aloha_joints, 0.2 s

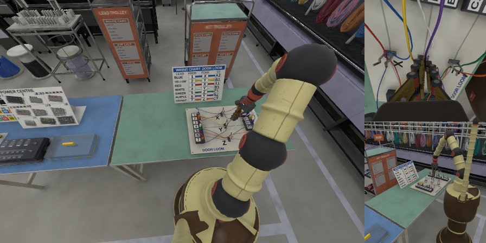R joints 39 32 4 106 12 46 38, 476 -305 121, -2 20 -98, -100 -7 0, 2. Torso joints 281. Base. Head -13 57. Camera 46 172 899, 52 -12 -84, -22 -98 0
[0.679, 0.564, 0.072, 1.844, 0.208, 0.810, 0.666, 0.01, 0.281, 0.000, 0.000, 0.000, -0.219, 0.999]

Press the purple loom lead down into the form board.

[0.677, 0.566, 0.072, 1.841, 0.210, 0.809, 0.658, 0.00, 0.281, 0.000, 0.000, 0.000, -0.219, 0.999]
